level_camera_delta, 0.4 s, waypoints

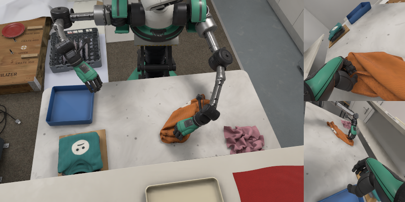R -264 906 665, 0 100 0, 78 0 -62, 40, tips 15 20 124, 21 74 125, 4 74 125, -13 75 121, -28 77 109. L 173 1074 492, 2 100 0, 98 -2 18, 0, tips 16 -46 118, 20 -61 123, 4 -61 123, -12 -62 122, -28 -64 109. Base. Camera 1093, 1 85 53, 100 -2 0

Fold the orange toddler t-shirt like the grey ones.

R500500500t500500500r500500500l500500500 L496500499t501489495i500512496m500506498r500504500l501504500 B500500500
